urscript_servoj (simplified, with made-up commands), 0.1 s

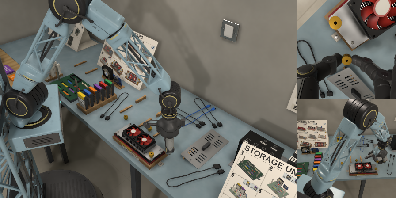R joints 29 29 5 114 -4 36 -98, 599 -252 76, 2 -1 -100, 23 97 0, 16, tips 0 -20 175, 30 108 170, 0 19 177, -30 105 172. Torso joints 434. Base. Camera 275 -1038 983, 23 76 -61, 96 -28 0
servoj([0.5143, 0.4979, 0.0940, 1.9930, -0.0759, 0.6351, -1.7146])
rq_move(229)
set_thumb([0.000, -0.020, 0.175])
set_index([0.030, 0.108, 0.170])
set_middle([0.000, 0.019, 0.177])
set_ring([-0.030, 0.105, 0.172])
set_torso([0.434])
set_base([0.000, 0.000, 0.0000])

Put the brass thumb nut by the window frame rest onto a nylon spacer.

servoj([0.5151, 0.4342, 0.1011, 2.0497, -0.0700, 0.6490, -1.7112])
rq_move(253)
set_thumb([0.000, -0.013, 0.173])
set_index([0.030, 0.109, 0.169])
set_middle([0.000, 0.008, 0.173])
set_ring([-0.030, 0.099, 0.175])
set_base([0.000, 0.000, -0.0003])
